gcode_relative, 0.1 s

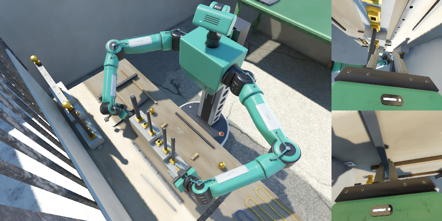R 556 -198 21, -57 0 -82, 0 -100 0, 12. L 617 311 168, 0 -82 -57, 100 0 -1, 40. Base. Camera 805 518 1121, -34 -43 -84, -76 65 -3

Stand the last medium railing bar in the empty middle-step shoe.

T1 G91 G1 X0.0 Y0.0 Z0.0 A0.0 B0.0 C0.0 S0.0
T2 G91 G1 X20.3 Y-1.4 Z-15.1 A4.7 B0.4 C0.8 S39.8
